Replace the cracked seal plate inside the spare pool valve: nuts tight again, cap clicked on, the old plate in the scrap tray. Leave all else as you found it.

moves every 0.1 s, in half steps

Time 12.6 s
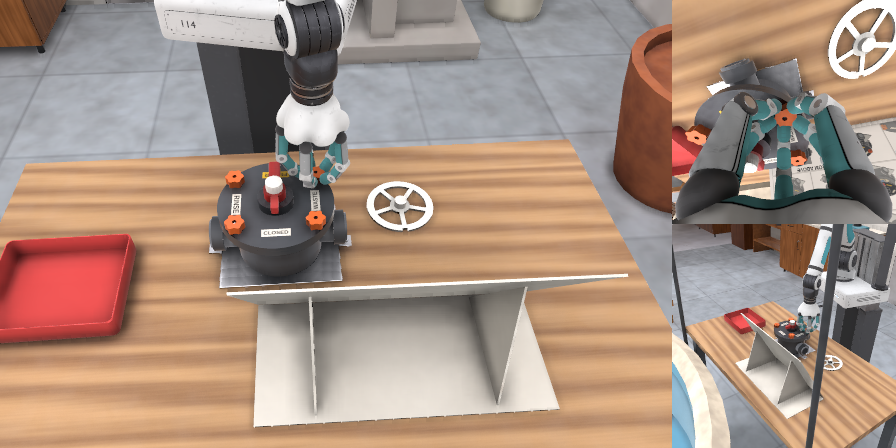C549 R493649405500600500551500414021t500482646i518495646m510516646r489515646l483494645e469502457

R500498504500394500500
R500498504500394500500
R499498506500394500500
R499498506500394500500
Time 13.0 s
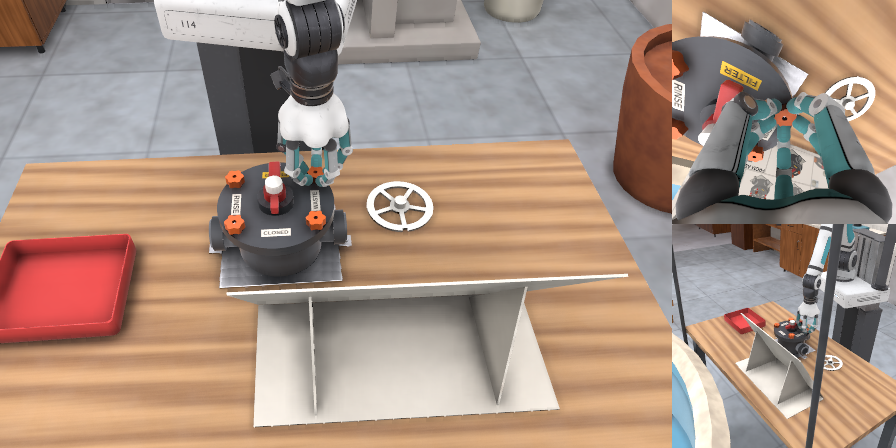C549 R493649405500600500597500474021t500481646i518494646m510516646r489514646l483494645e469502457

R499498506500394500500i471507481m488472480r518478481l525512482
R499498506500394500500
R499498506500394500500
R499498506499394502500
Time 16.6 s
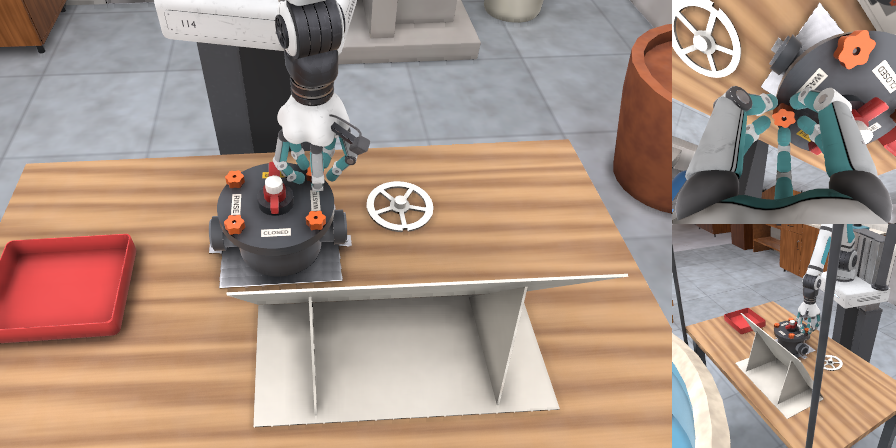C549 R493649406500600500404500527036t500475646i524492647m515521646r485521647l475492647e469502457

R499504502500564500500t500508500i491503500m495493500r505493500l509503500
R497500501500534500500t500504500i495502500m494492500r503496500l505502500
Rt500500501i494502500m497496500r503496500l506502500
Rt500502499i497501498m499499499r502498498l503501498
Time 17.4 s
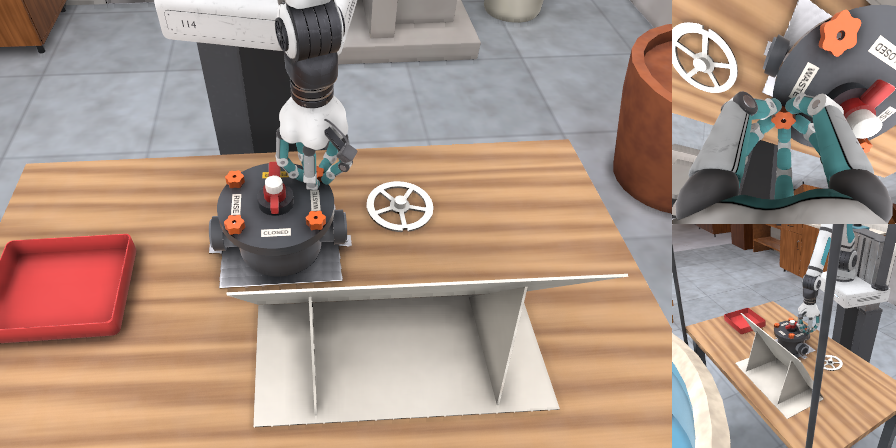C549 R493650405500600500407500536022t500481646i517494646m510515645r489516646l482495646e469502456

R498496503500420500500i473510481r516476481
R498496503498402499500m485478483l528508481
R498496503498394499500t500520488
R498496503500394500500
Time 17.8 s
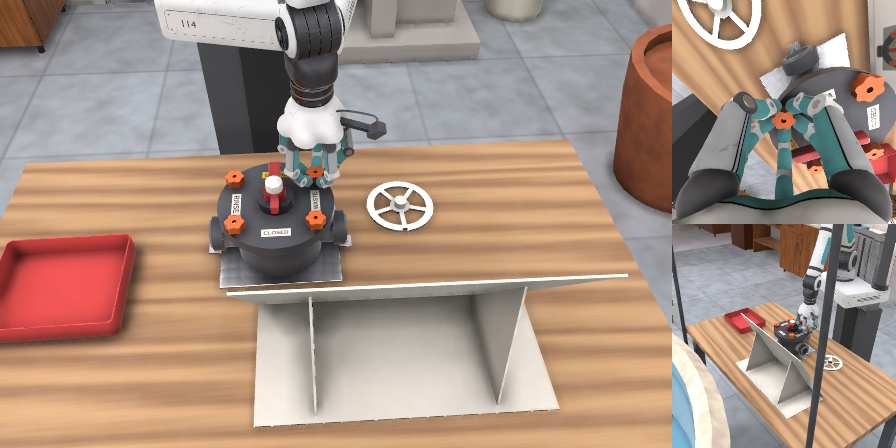C549 R493650405500600500406500466022t500481646i517494646m510515645r490516646l482495646e469502456

R498496503499394502500
R498496503500394500500
R496496502500394500500
R496496502500394500500m486477482r514475481
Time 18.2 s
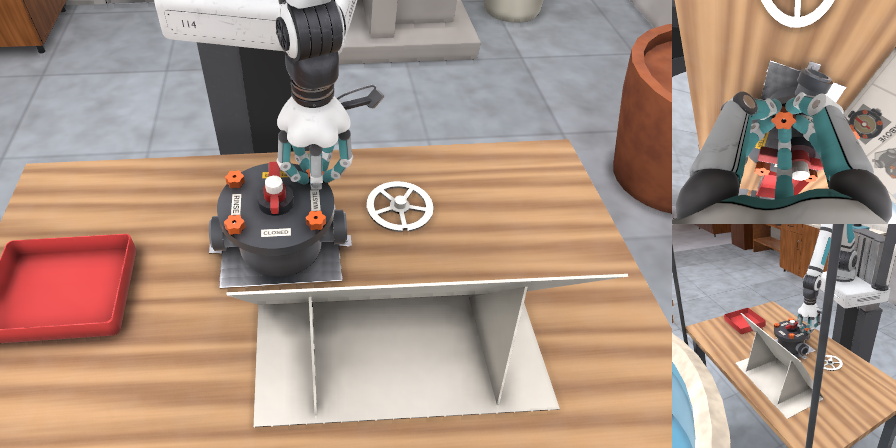C549 R493650406500600500457500410022t500481646i517494646m510515645r490516646l482495646e469502456

R496496502500394500500
R496496502500394500500
R496496502500394500500
R496496502500394500500
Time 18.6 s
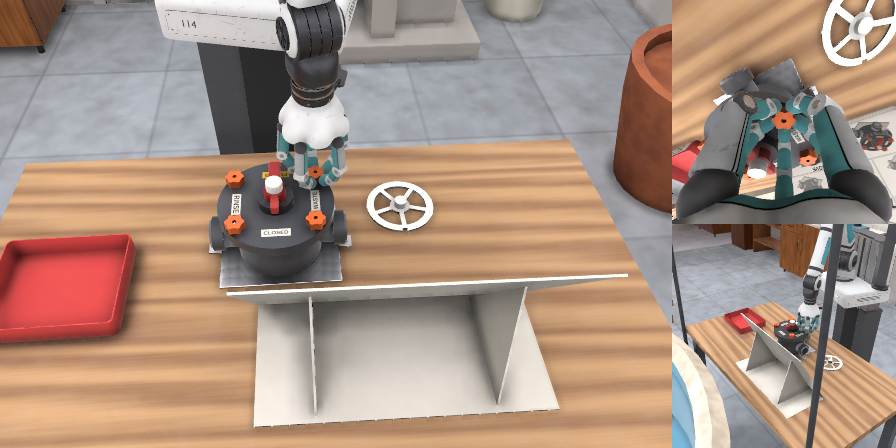C549 R493650406500600500533500406022t500481646i517494646m510515645r489516646l482495646e469502456

R496496502500394500500
R497496501500394500500
R497496501500394500500
R497496501500394500500
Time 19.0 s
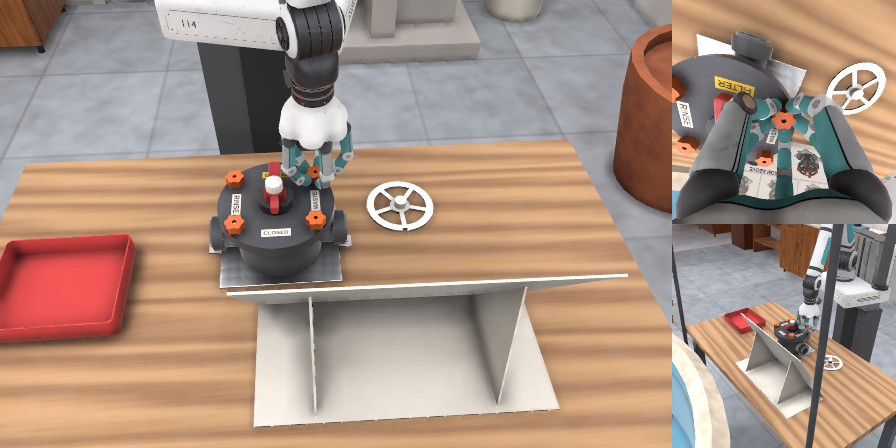C549 R493650406500600500590500456022t500481646i517494646m510515645r489516646l482495646e469502456

R497496501498394499500
R497496501498394499500i474511481r513474481
R497496501500394500500
R497496501499392502500
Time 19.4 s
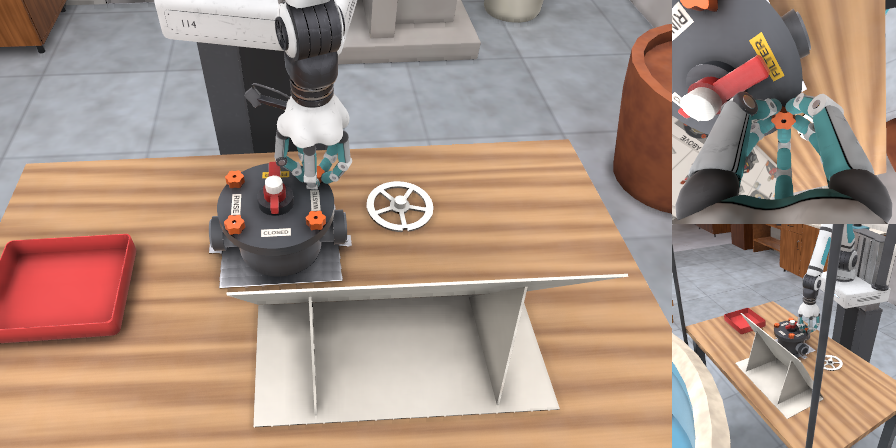C549 R493650406500600500595500532022t500481646i517494646m510515645r489516646l482495646e469502456

R499496502500392500500
R499496502500394500500
R497496501500398500500t500514492i481508488m490483489r510481488l521506488
R499496502498414499500t500504498i494502497m497495497r503494497l506502497
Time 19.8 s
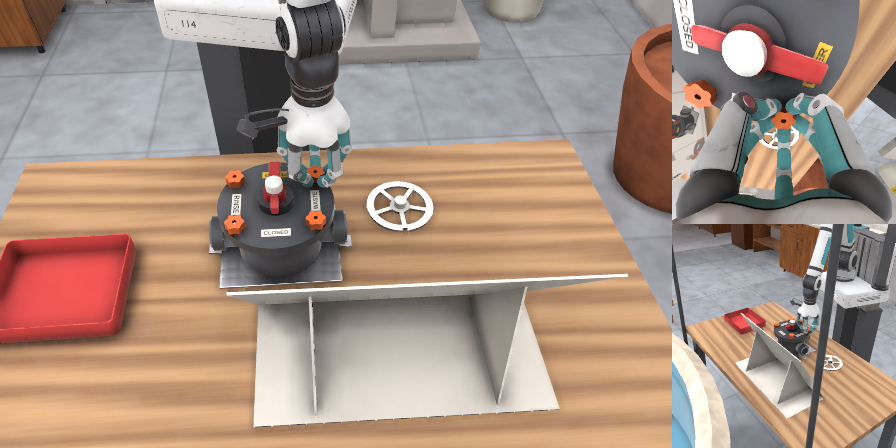C549 R493650406500600500547500588022t500481646i517494646m510515646r489516646l482494646e469502456

R499496502498436499500t500499500i501500500m501500500r500501500l500501500
R499494502500466500500l499500500
R499494502500494500500m500500499r500500499
R499492502500526500500t500500499i500500499m500500499r500500499l500500499
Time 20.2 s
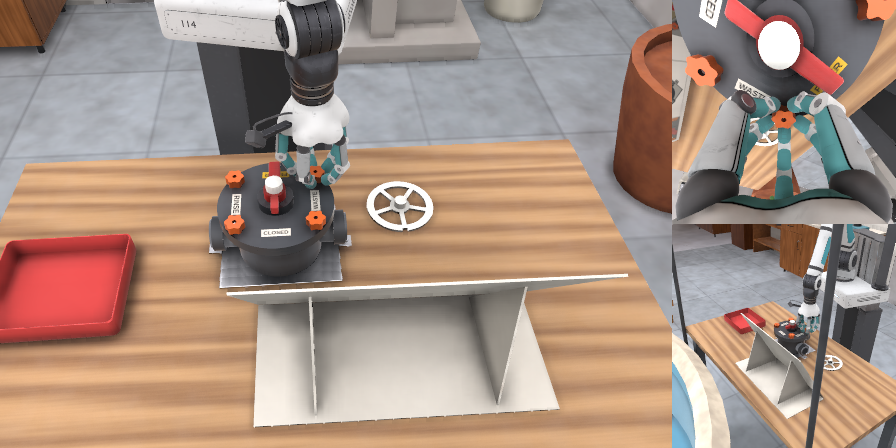C549 R493649406500600500530500595027t500479647i519494647m511517646r488518646l480494647e469502457

R499492502500554500500t500497499i502499499m502502499r498502499l497499499
R499494502500580500500t500494500i506498499m504504500r497504500l494498499
R498496503500598500500t500495500i507498499m504505500r497504500l495498500
R496498502500604500500i505499500m503503501
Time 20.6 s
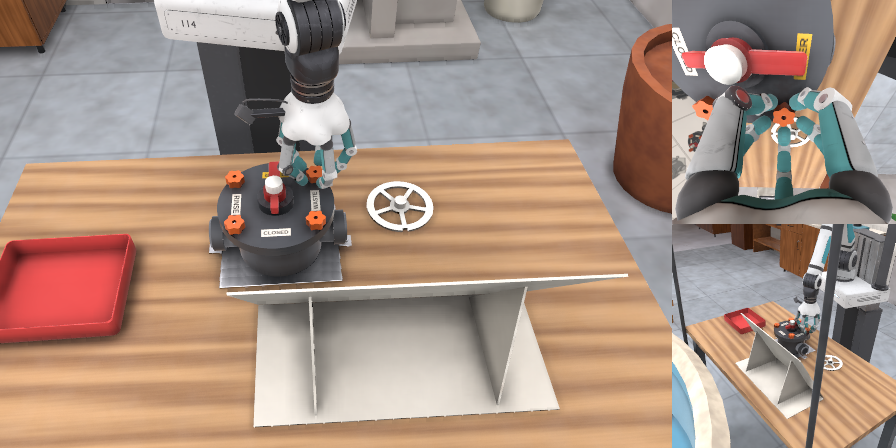C549 R493648406500600500579500561036t500474646i525492646m515521646r485521646l475492646e468501458

R497498501500606500500i502500501r499501501
R499498502500606500500t500500501
R499498502500606500500
R498500503500606500500i499500500
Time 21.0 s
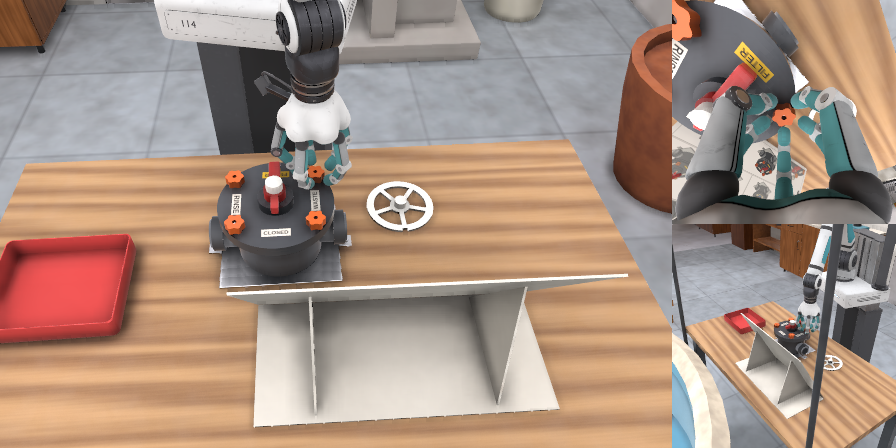C549 R493648406500600500599500487038t500473647i526492647m516522646r484522647l475492646e468501458

R499500502500606500500
R499498502500606500500
R497498501498606499500
R497498501498606499500
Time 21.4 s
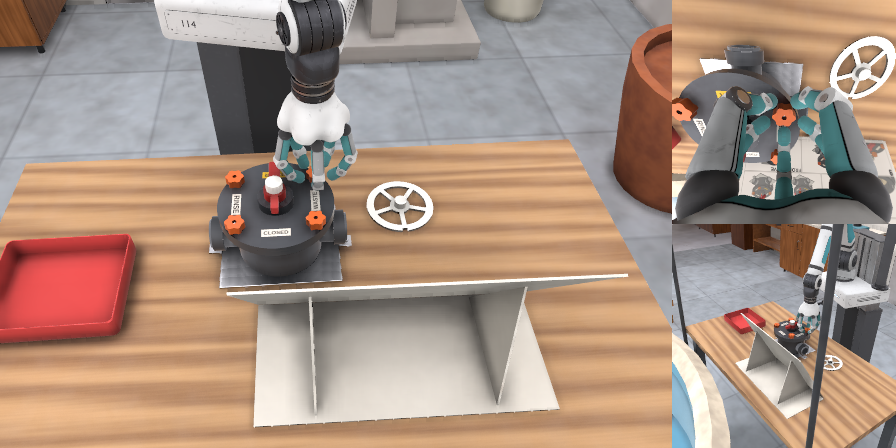C549 R493648406500600499562500421038t500473647i525492647m516522646r484522647l475492646e469501458

R498498503501606498500
R499498502501606498500
R499498502500606500500
R499498502500606500500
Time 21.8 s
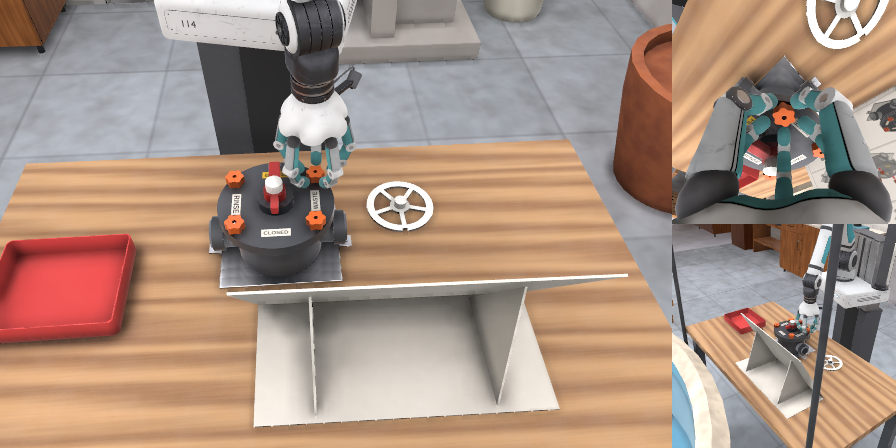C549 R493648406500600500488500401038t500473647i525492647m516522646r484522647l475492646e468501458

R499498502500606500500
R497498501500606500500
R497498501498606499500
R499498502498606499500
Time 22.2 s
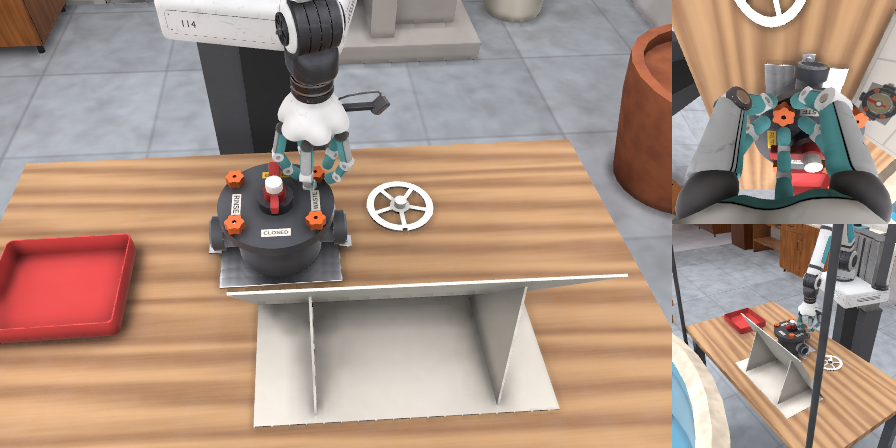C549 R493648405500600500422500438038t500473647i525492647m516522646r484522647l475492646e468501458

R498498503500606500500
R498500503500606500500
R499502502500606500500
R499504502500602500500t500503499i498501500m499499500r502497499l501500500
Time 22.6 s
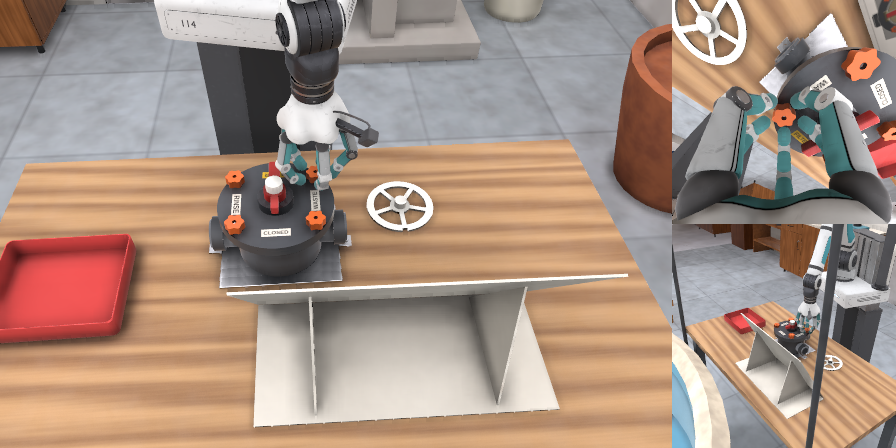C549 R493649406500600500401500510038t500473647i525492647m516522646r484522647l475492646e469501457

R499504502500586500500t500506499i495502500m497496500r504495499l504501500
R499502502498564499500t500509500i492503500m495493500r506492500l508503500
R499500502498534499500t500504500i495502500m494492500r503496500l510503500
R497498501500512500500t500504500i495502500m497496500r501498500l504502500
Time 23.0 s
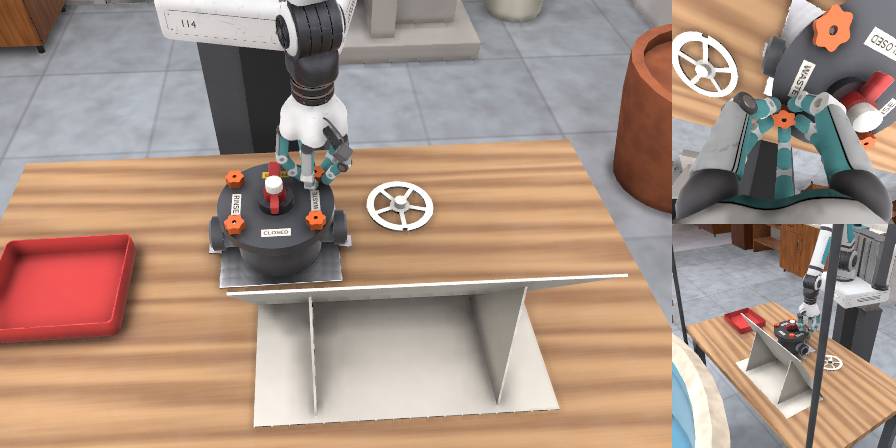C549 R493649406500600500412500548025t500480647i520493647m512516647r488517647l481494647e469502457

Rt500502499i498501499m499499499r501497498l501500499
Rt500510495i486505493m493490493r508488493l512504493
R498500503500494500500t500517490i477508485m487481486r515479485l523507485
R498498503500472500500t500522487i471510480m483477481r519474480l529509480
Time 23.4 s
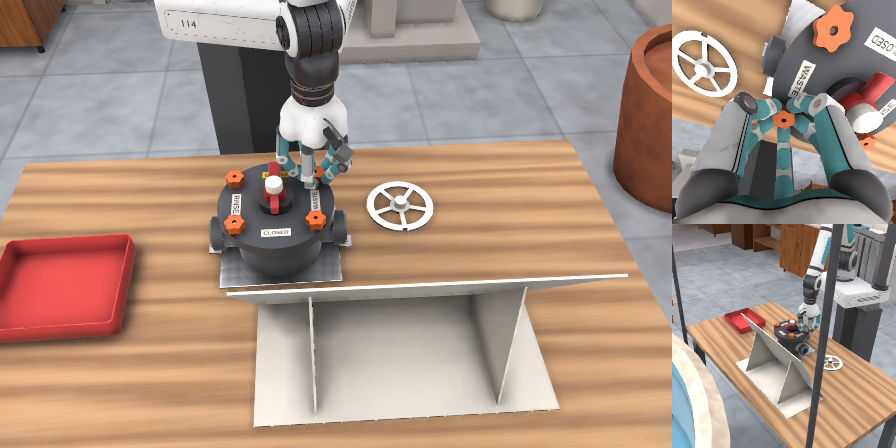C549 R493649406500600500412500547022t500481646i519494647m511515646r488516647l482494646e469502457

R498498503500446500500r518476480l527508481
R499498502500420500500
R498498503500402500500t500520488i473510481r519477481
R496496502500396500500
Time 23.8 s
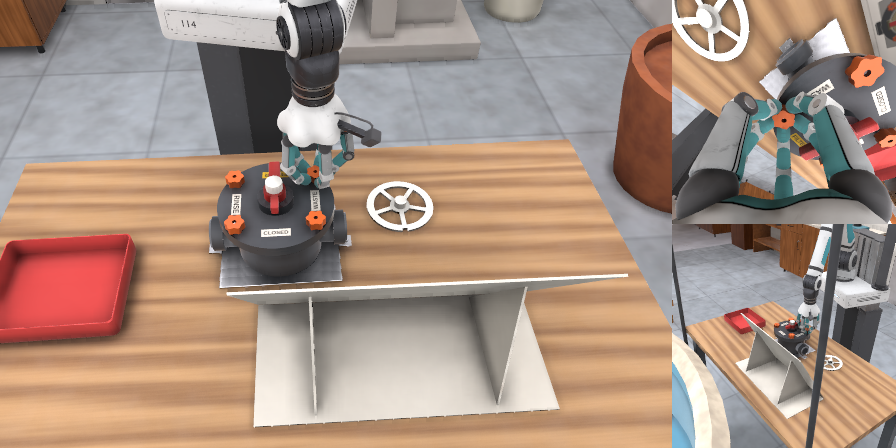C549 R493650406500600500400500495021t500482646i518493646m511515646r488515646l482495646e469502457

R496496502500394500500
R496498502500394500500
R496498502500394500500
R497496501500394500500
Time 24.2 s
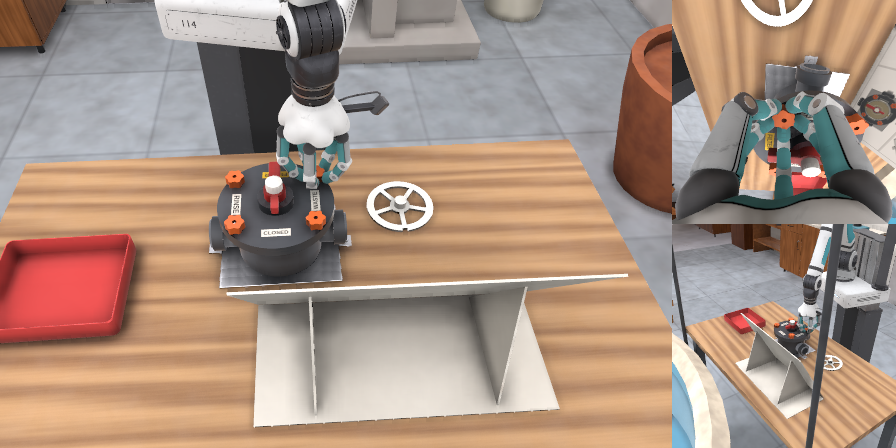C549 R493649406500600500440500420021t500482646i518493646m511515646r489515646l482495646e469502457

R497496501500394500500
R497496501500394500500
R499496502500394500500
R499496502500392500500
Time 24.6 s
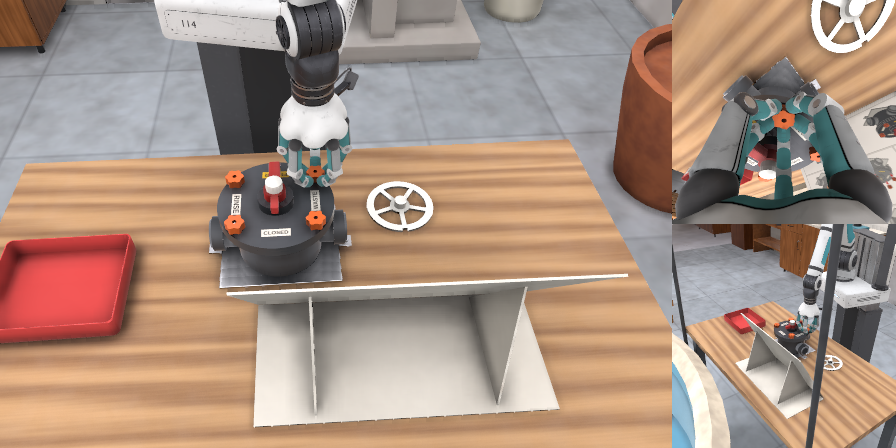C549 R493649406500600500504500400021t500482646i518493646m511515646r488515646l482495646e469502457

R497496501500392500500i473511481l527506482
R497496501500394500500
R499496502500394500500
R499496502500394500500
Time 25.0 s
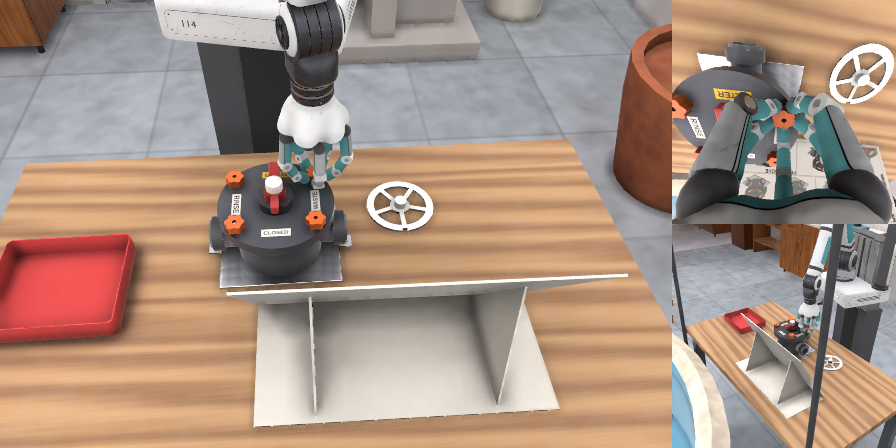C549 R493649406500600500580500440021t500482646i518494646m510515646r488515646l482494646e469502457

R497496501500394500500
R497496501500394500500r520478481
R499496502500394500500
R499496502498394499500
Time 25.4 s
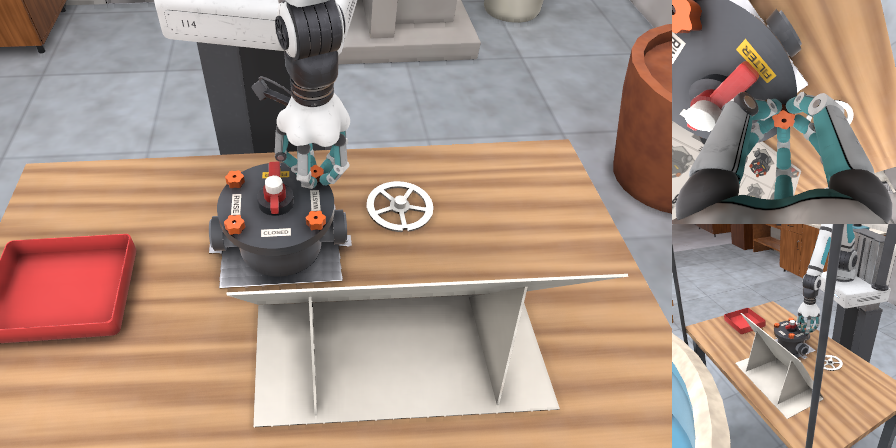C549 R493649406500600500599500513021t500482646i518494646m510515646r488515646l482494646e469502457

R498496503498394499500
R498496503499394502500
R499496502499394502500
R499496502500398500500
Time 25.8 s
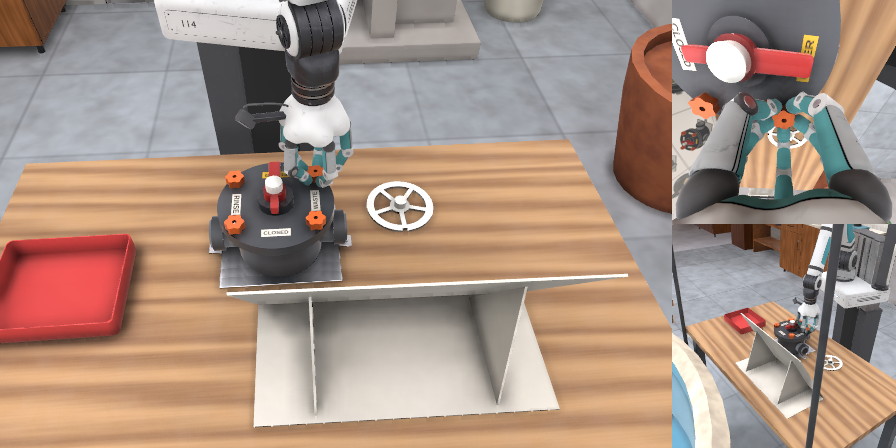C549 R493649406500600500561500579021t500482646i518494646m511515646r489515646l482494646e469502457

R496494502500414500500
R496492502500436500500
R499494502500464500500
hold
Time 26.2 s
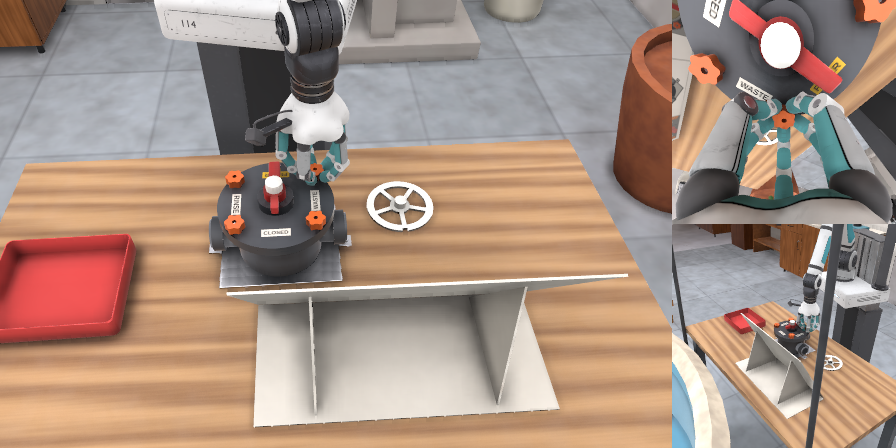C549 R493648406500600500526500597021t500482646i518494646m511515646r489515646l482494646e468501458

R499498502
hold
R498494503
R498482503500504500500i473512480r521478480l527506482
R502470501500510500500
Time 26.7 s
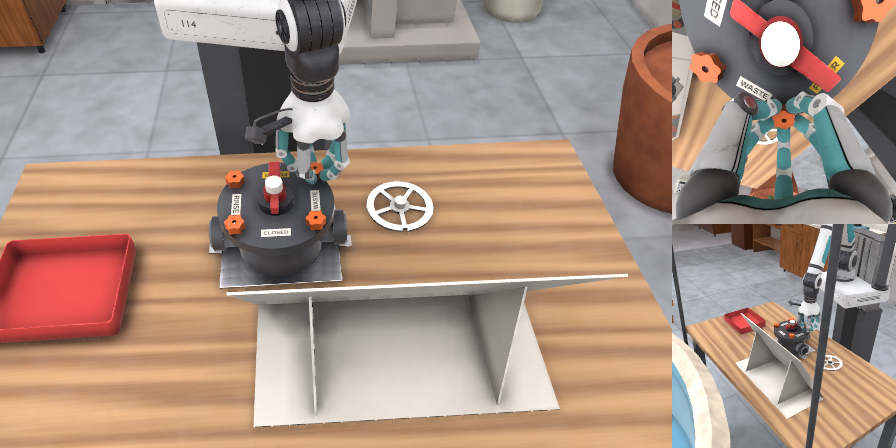C549 R493647406500600500527500596021t500482646i518494646m511515646r489515646l482494646e468501459

R518470497498522499500
R536478494500540500500
R561492488500560500500
R579506485500576500500
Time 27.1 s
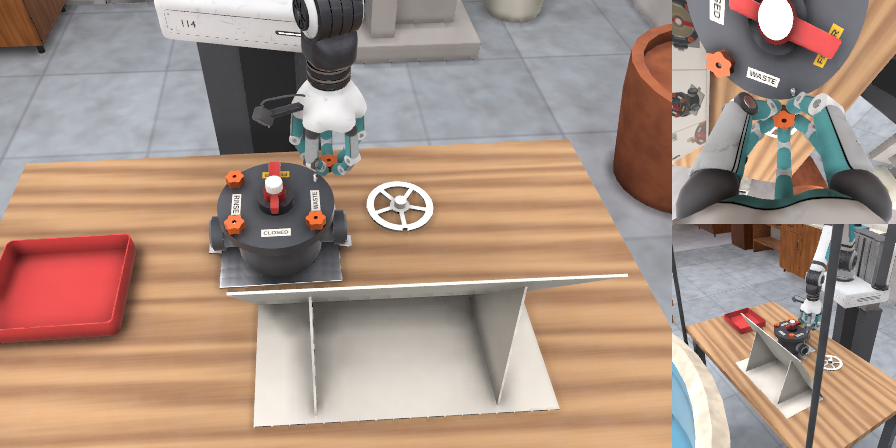C549 R501642404500600500553501585021t500482646i518494646m511515646r489515646l482494646e470501460

R589516484501582498500
R589520484501584498500
R588524483499586497500
R589528484498590499500
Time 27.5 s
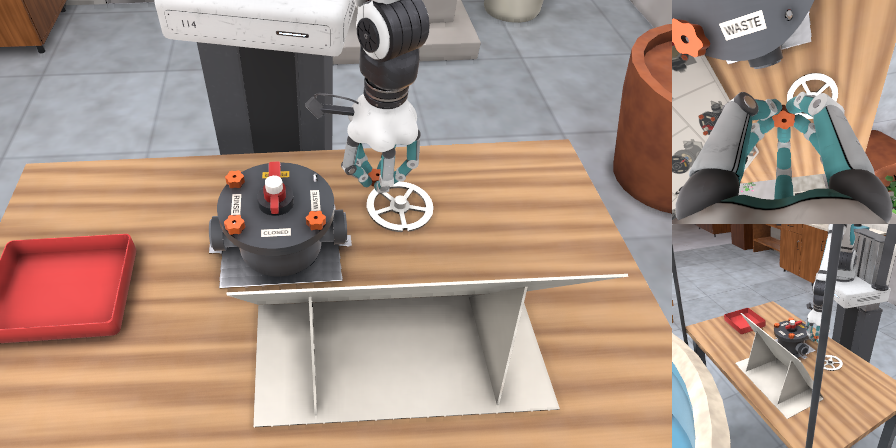C549 R520647400500600500592500539021t500482646i518494646m511515646r489515646l482494646e481507453

R589530484498590499500
R589534484499592497500
R590538482499592497500
R592540483501594498500
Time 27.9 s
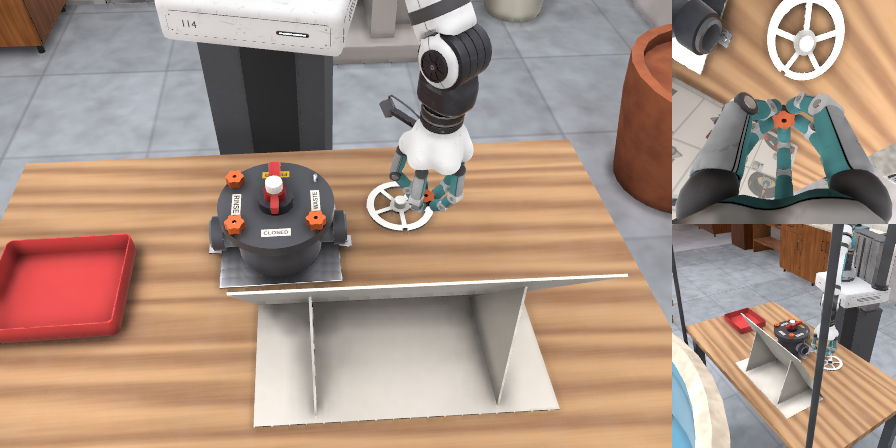C549 R540655396500600500596500473021t500482646i518494646m511515646r489515646l482494646e493516446

R589544484501594498500
R584548485498594499500
R579554485498592499500
R566556488499584497500
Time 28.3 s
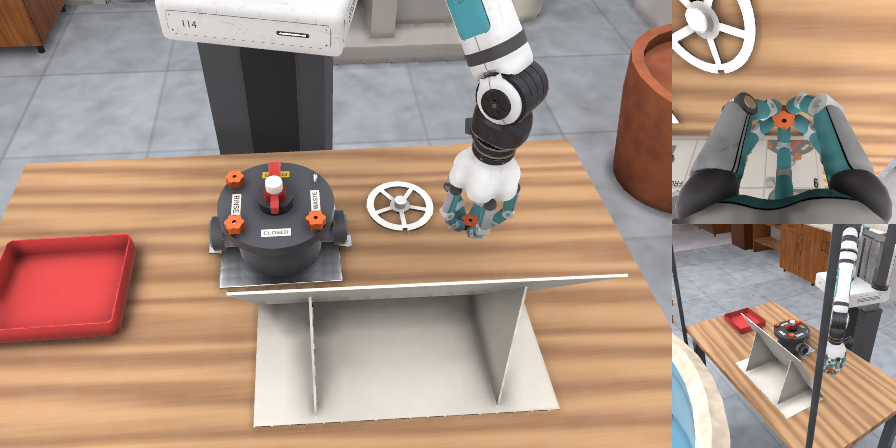C549 R559665392499600500557501418021t500482646i518494646m511515646r489515646l482494646e506530441

R536552494499566497500
R513544498498546499500t499520488i473513480l527505482
R502532501498526499500
R499522502t500512493i483508489m490486490r513486489l517503490
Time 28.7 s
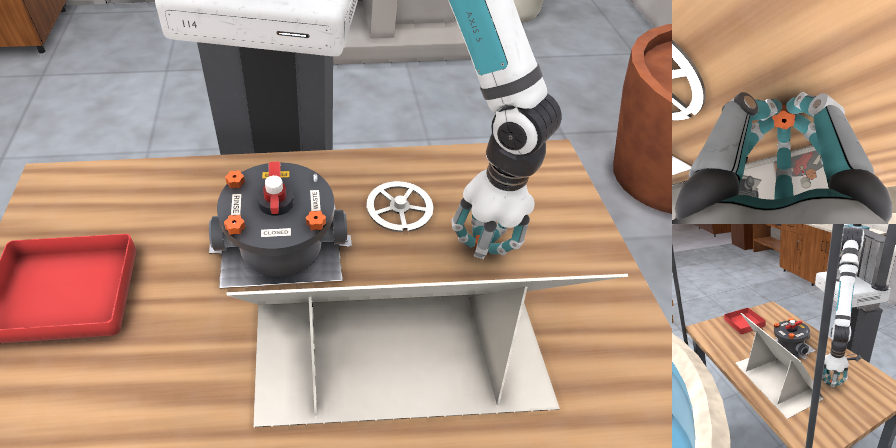C549 R564676391499600500524500403021t500482646i518494646m511515646r489515646l482494646e511539438

R499508502499502497500t500502499i497501499m498497499r503497499l503501499
Rt500499500i500499500m501500500r500501500l499500500
hold
R496498502t500500499i500500499m500500499r500500499l500500499
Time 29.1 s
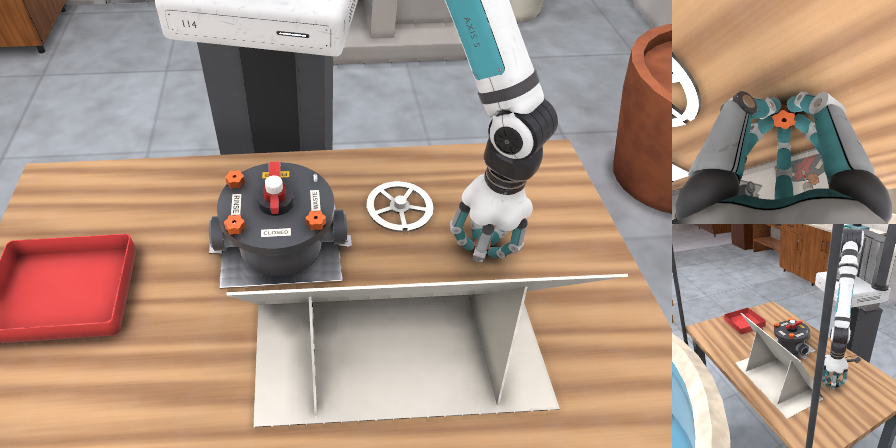C549 R564677391500600500523500403025t500480647i520493647m512516647r488517647l480494646e511539438

Rt500499499i500500499m500501499r500500499l500499499
Rt500496499i503499499m502503499r498503499l497498499
Rt500492500i507498500m504507500r495506500l493497500
Ri507498500m504506501l493497501
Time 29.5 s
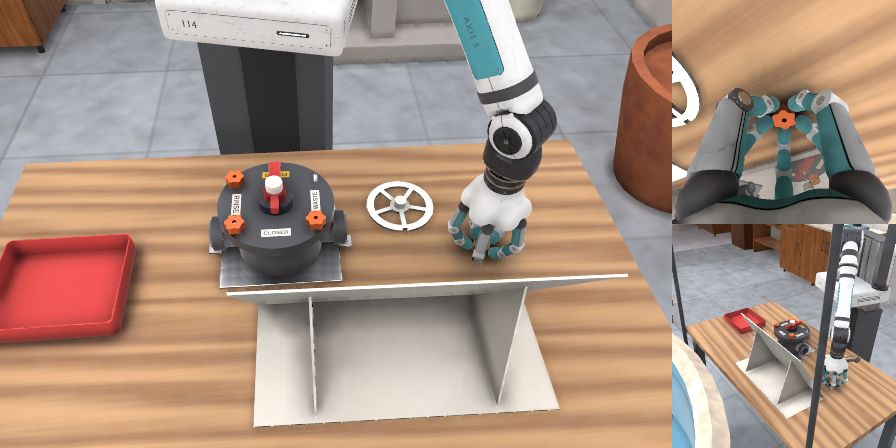C549 R564677391500600500523500403032t500476646i522492646m514519646r486519646l478493645e511539438

Rt500496501i505499500m503504501r497504500l496499501
Ri502500500
hold
Rr501500500
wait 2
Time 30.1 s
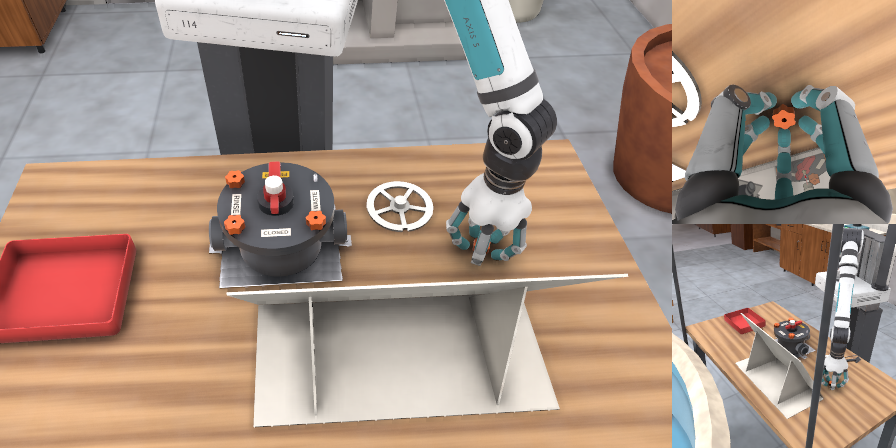C549 R564677391500600500523500403041t500472647i527491646m517523646r484523646l474492646e511539438

R499480502500512500500
R495460501500526500500
R477446500500538500500
R453444497500546500500
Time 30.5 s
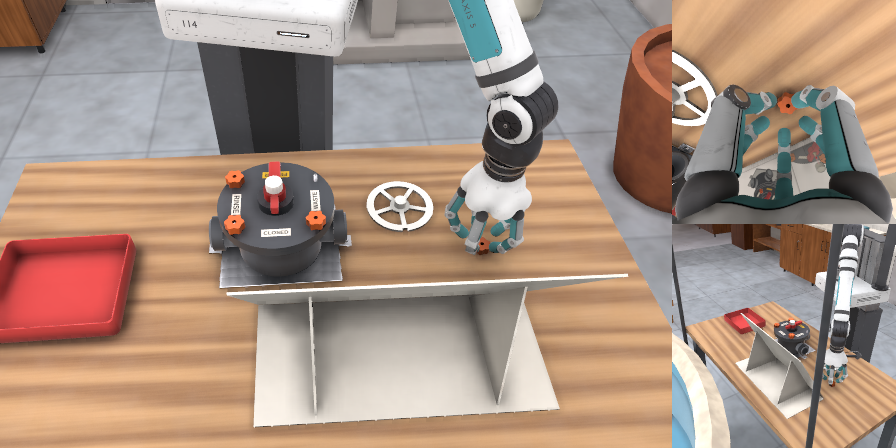C549 R561669391500600500502500400041t500472647i527491646m517523647r484523646l474492646e509534439

R425438492500562500500
R401434489500574500500
R390436489500580500500
R385440489502582501500
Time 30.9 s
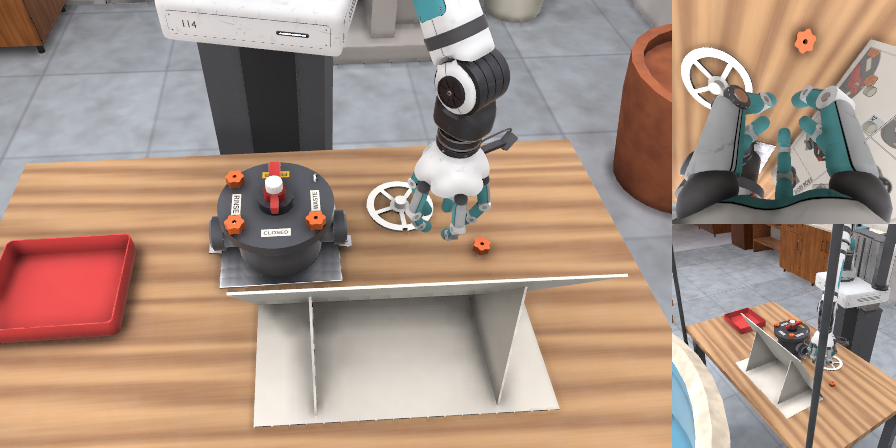C549 R540656389501600499450500413041t500472647i527491646m517523647r484523646l474492646e495521442

R383444488501582503500
R383446488501580503500
R382450487502580501500
R380452486500582500500
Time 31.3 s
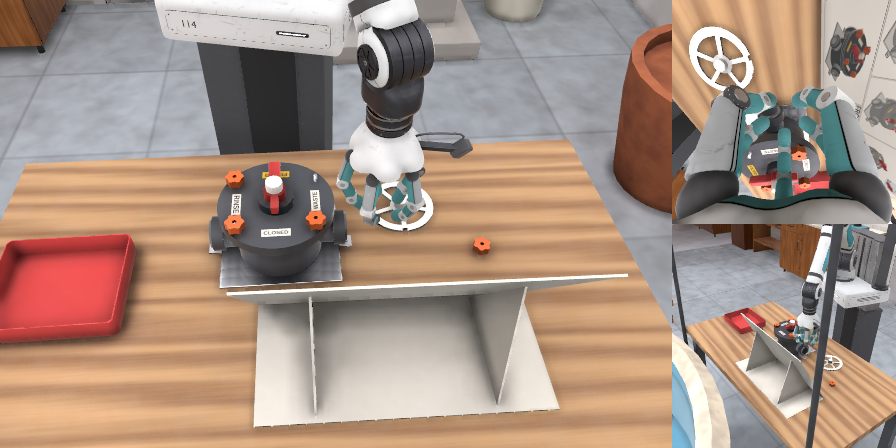C549 R515645385501600500410501457041t500472647i527491646m517523647r484523646l474492646e480510446

R379456488499582502500
R379460488501580503500
R377466487502580501500
R376472485502582501500
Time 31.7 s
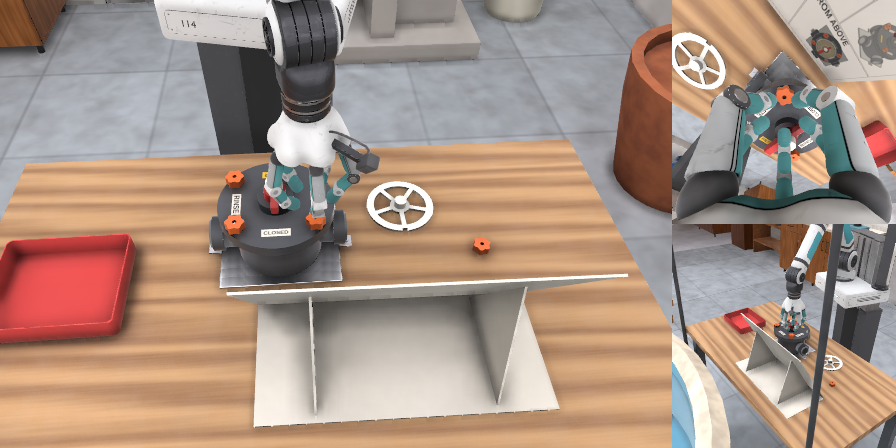C549 R490637382501600500401501516041t500472647i527491646m517523647r484523646l474492646e467504451

R376480485501580503500
R380492486499576502500
R403514490499566502500
R431532494501552503500
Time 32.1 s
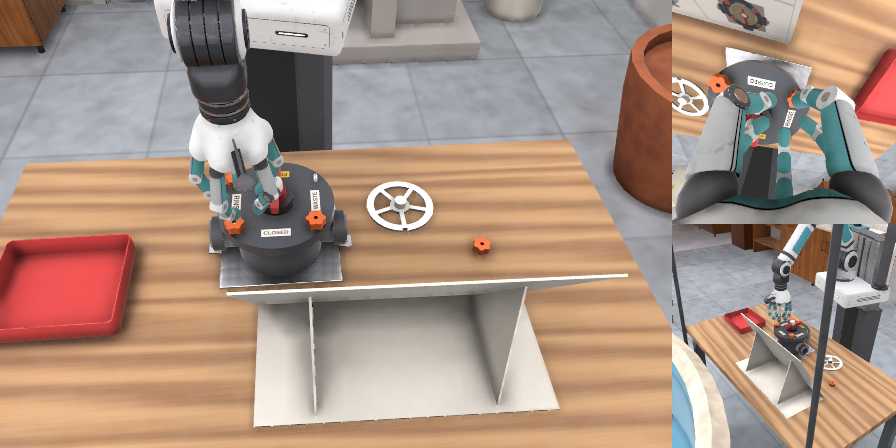C549 R467638380501600500423501563041t500472647i527491646m517523647r484523646l474492646e459503452

R463544496501536503500
R484548500499524502500
R496544502499514502500
R499534502t500502500i499500500m499499500r500499500l501500500
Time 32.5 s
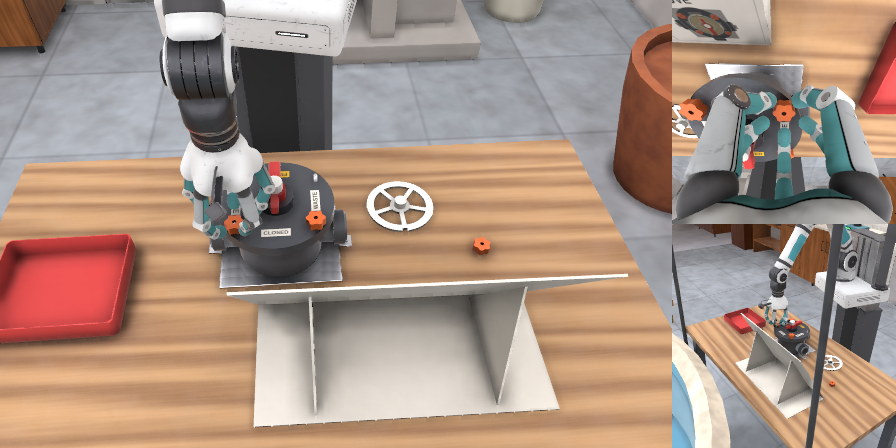C549 R464647379500600500434500575041t500472647i527491646m517523647r484523646l474492646e458506445

R499520502t500505500i496501500m497496500r502496500l504501500
R498508503t500508500i492503500m495493500r504493500l508502500
R499502502t500510500i490503500m494491500r506491500l510503500
Rt500505500i491503500m497496500r503496500l505502500
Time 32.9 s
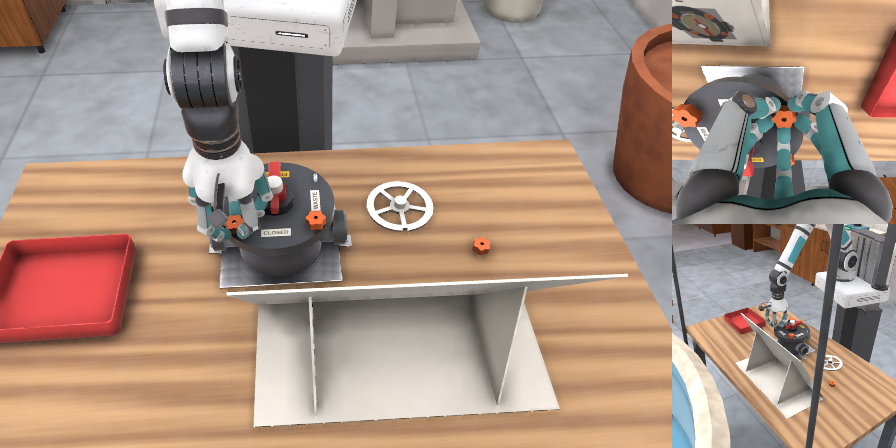C549 R464650379500600500434500575025t500480647i520493647m512517647r487517647l481494647e458508443

R499498502t500500499i495502500m497495500r501500500l505502500
Rt500505498i495502497m496494497r504494497l506502497
Rt500514493i484505490m489485489r511484490l517505490
Rt500521489i475508482m483477481r517476482l526508482
Rt500522487i473509480m482475479r518475480l528509480
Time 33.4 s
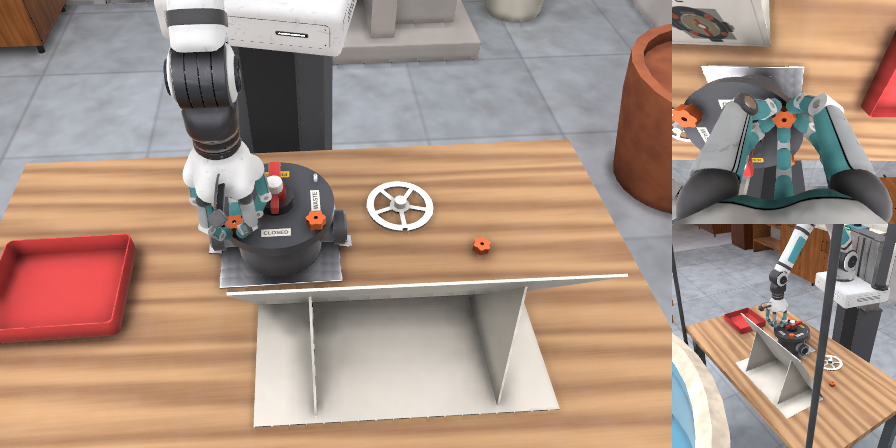C549 R464650379500600500434500575022t500481647i518494646m511515647r488516647l482494646e458508443

Rt500521487
R499496502500486500500i474509482m483476480
R499496502500462500500
R498496503498436499500i474510482
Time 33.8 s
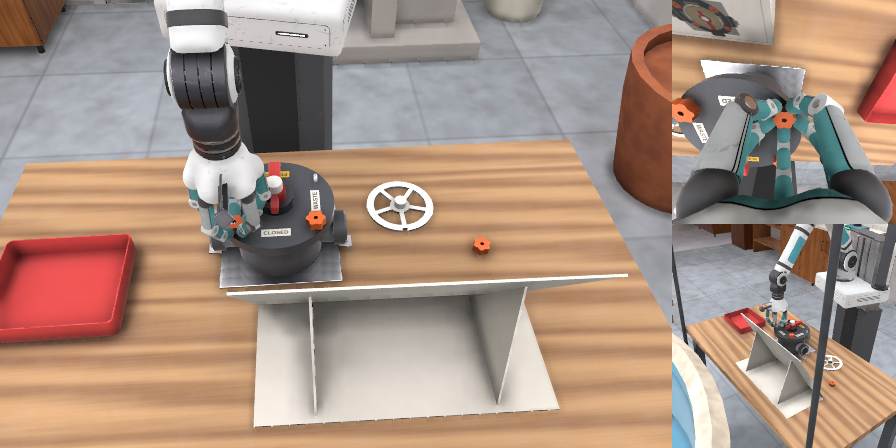C549 R464650379500600500425500566022t500482646i517494646m511515647r488516646l482495646e458508443

R498496503498412499500
R499496502500398500500
R499496502500394500500
R499496502500394500500
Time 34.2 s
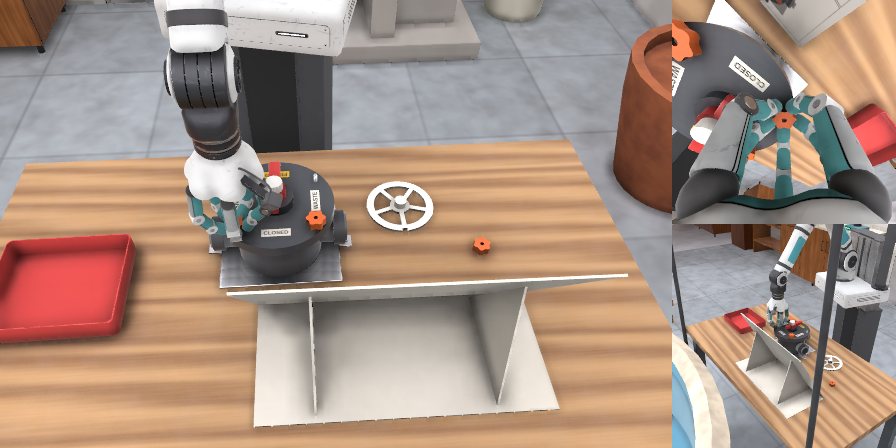C549 R464650379500600500400500502022t500482646i517494646m511515647r488516646l482495646e458508443

R497496501500394500500
R497496501500394500500
R497496501498394499500
R497496501498394499500
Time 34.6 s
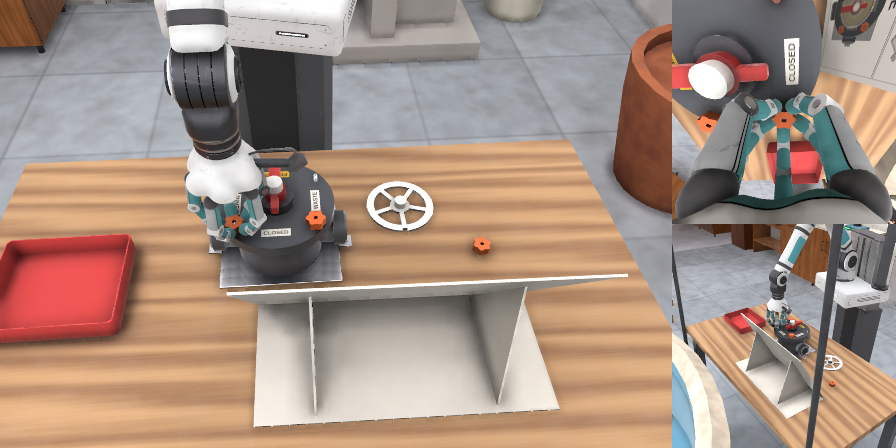C549 R464650379500600500427500431022t500482646i517494646m511515646r488516646l482495646e458508443

R497496501500394500500
R497496501500394500500i475510482r519476480l528507481
R499496502500392500500
R499496502498394499500
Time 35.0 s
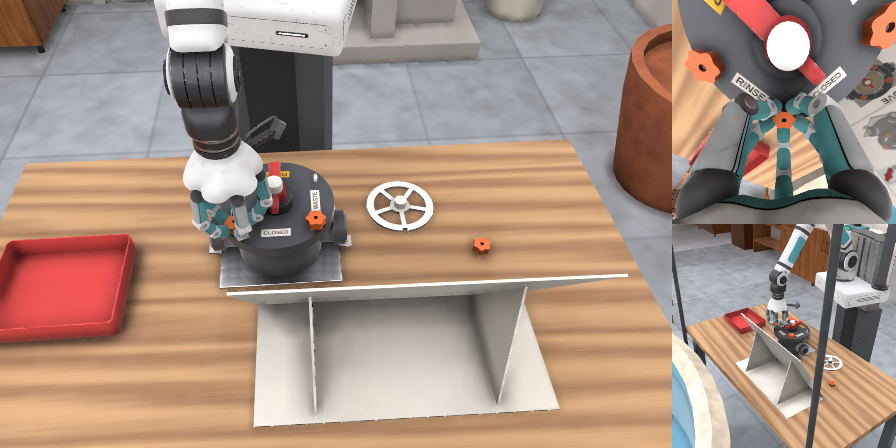C549 R464650379500600500497500400022t500482646i517494646m511515646r488516646l483494646e458508443

R499496502498394499500
R500496500500394500500
R500496500500394500500
R500496500500394500500
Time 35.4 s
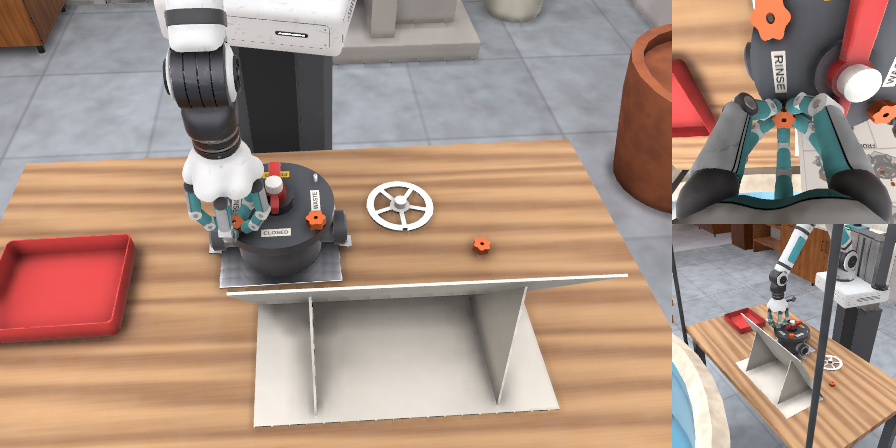C549 R464650379500600500568500427022t500482646i517494646m511515646r488516646l483494646e458508443

R499496502500394500500
R499496502500392500500
R499496502498394499500
R499496502498394499500
